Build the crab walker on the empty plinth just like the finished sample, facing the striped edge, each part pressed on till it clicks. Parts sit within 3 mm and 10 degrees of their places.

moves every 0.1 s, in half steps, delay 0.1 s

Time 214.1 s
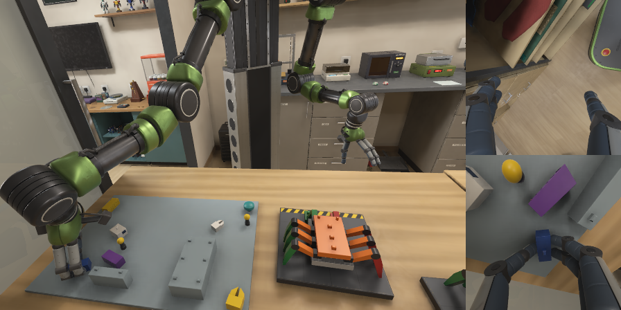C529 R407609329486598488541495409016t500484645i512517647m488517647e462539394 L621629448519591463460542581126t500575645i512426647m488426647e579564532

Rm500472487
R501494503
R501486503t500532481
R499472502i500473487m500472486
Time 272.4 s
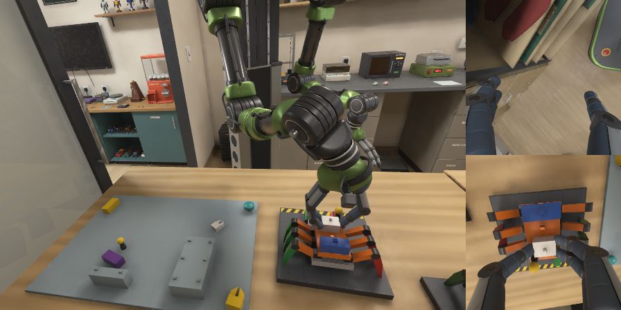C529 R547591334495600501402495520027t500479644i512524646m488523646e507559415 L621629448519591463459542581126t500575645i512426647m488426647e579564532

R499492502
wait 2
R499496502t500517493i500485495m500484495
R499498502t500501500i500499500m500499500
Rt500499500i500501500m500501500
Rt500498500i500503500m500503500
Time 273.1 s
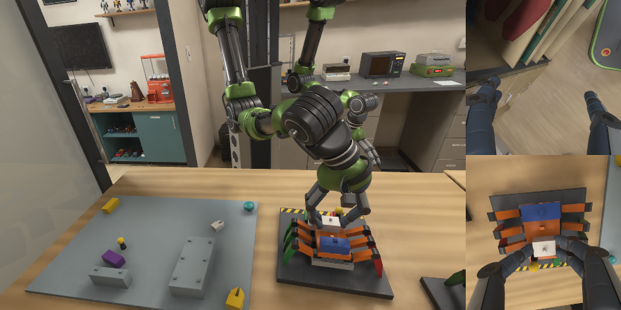C529 R547591334495600501402495520030t500477644i512525646m488524647e507559416 L621629448519591462460542581126t500575645i512426647m488426647e579564532

Rt500498500i500503500m500503500
R499498502
R499492502i500501500
R498486504t500498500
R498476504t500497501m500501500
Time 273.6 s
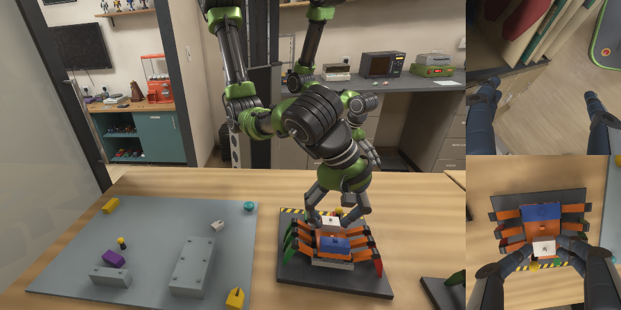C529 R547590334495600501402495520035t500475644i512528647m488527647e507559415 L621629448519591463460542581126t500575645i512426647m488426647e579564532

R494466504t500502501i500496500m500496500
R461456505500504500500i500490500m500495500
R420452505500508500500t500504500i500495500m500495500
R377462508502512501500t500505500i500495500m500495500
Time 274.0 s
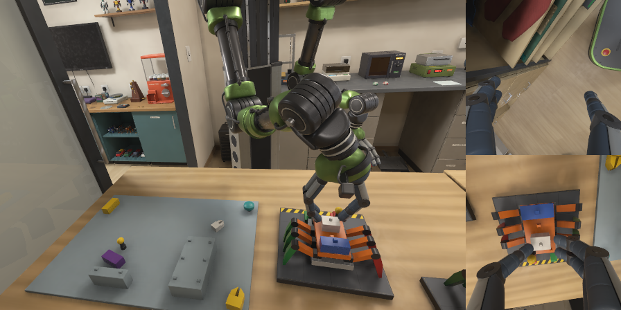C529 R544585334495600501402495521030t500476645i512522647m488524647e507559415 L621629448519591462459542581126t500575645i512426647m488426647e579564532

R350474510502516501500t500505500i500496500m500495500
R336488513502518501500t500501500i500499500m500499500
R331494513500518500500t500508497i500493498m500493498
R331498515500518500500t500501500i500499500m500498500
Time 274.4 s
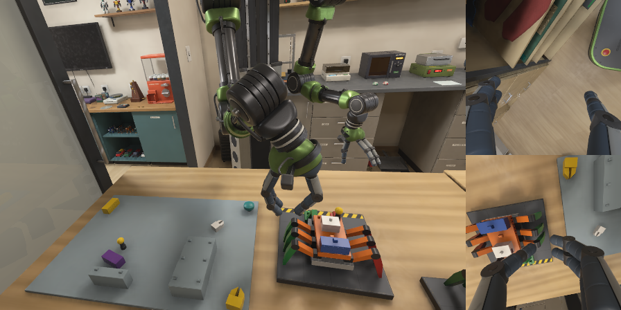C529 R522581335496600502404495529022t500480645i512519647m488520647e500561417 L621629448519591462460542581126t500575645i512426647m488426647e579564532

R329498514499518502500t500507498i500494498m500494498
R329498514499518502500t500512496i500490497m500490497
R330500512501518503500t500498501i500501501m500501501
R329500514502518501500
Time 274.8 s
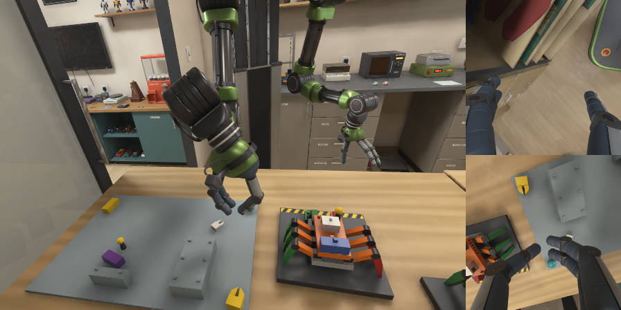C529 R495581337496600502408496538005t500490642i512511644m488512644e491562420 L621629448519591462460542581126t500575645i512426647m488426647e579564532

R330500512502518501500
R329502514499518502500
R330502512499518502500m500501500
R329506514499518502500i500501500
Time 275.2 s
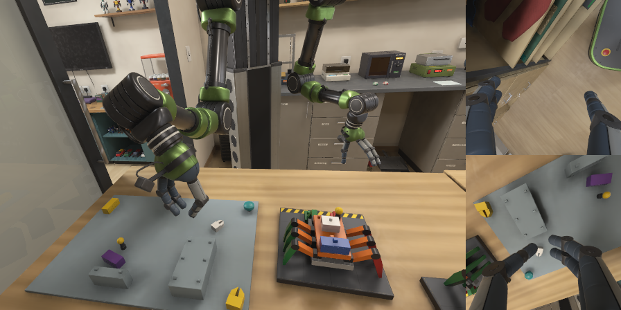C529 R468582339496600503412496547018t500482645i512517647m488517647e482561420 L621629448519591462460542581126t500575645i512426647m488426647e579564532

R331510515499518502500
R333522514499516502500
R342534513499516502500
R373552511499512502500
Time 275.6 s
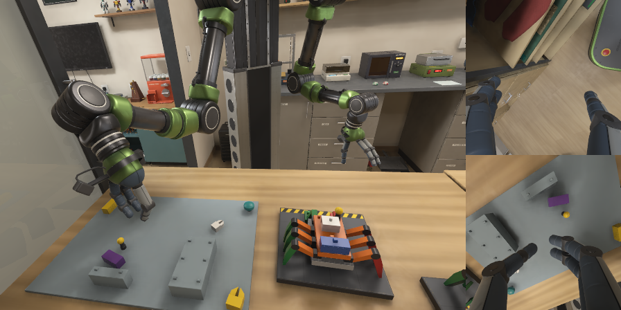C529 R441584341497600503417496555019t500482645i512517647m488518647e472558418 L621629448519591462460542581126t500575645i512426647m488426647e579564532

R414562509499510502500
R453560508
R481548505
R495532502
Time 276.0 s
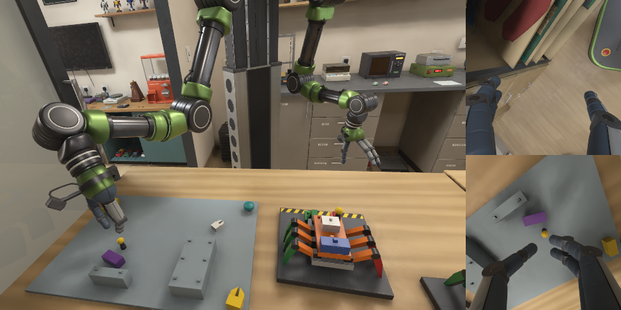C529 R427593342497600503420496559019t500482645i512518647m488518647e466556417 L621629448519591463460542581126t500575645i512426647m488426647e579564532

R499518502
R501508503
hold
hold
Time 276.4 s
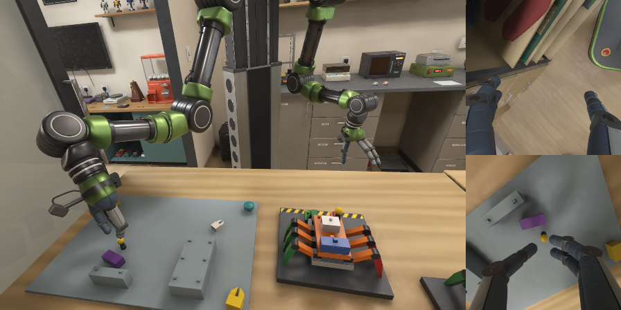C529 R427597342496600503420495560019t500482645i512518647m488518647e466557418 L621629448519591463460542581126t500575645i512426647m488426647e579564532

hold
R501498503
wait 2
R501512503
R501526503
R502538505502500501500
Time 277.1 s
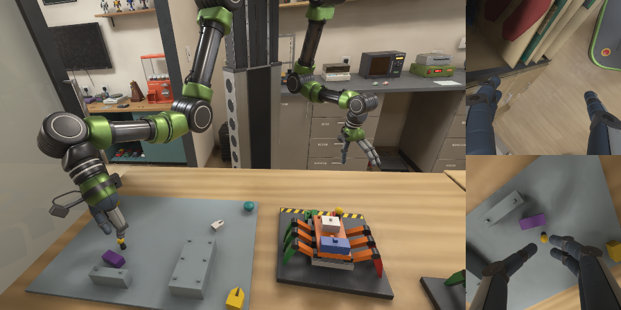C529 R427597342496600503420495560019t500482645i512518647m488518647e466557418 L621629448519591463460542581126t500575645i512426647m488426647e579564532

R503540503t500503500i500496500m500496500
R503534503t500504500i500495500m500495500
R501526503t500504500i500495500m500495500
R501516503t500504500i500495500m500495500
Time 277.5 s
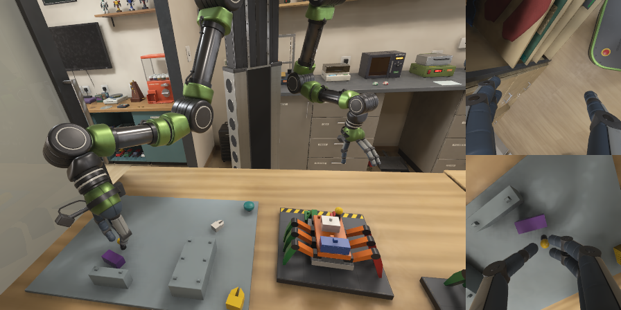C529 R427604342496600504420494560014t500484645i512515647m488515647e467557419 L621629448519591463460542581126t500575645i512426647m488426647e579564532

Rt500504500i500495500m500495500
R501502503t500502500i500495500m500495500
Rt500502499i500498499m500498499
Rt500505498i500496498m500496498
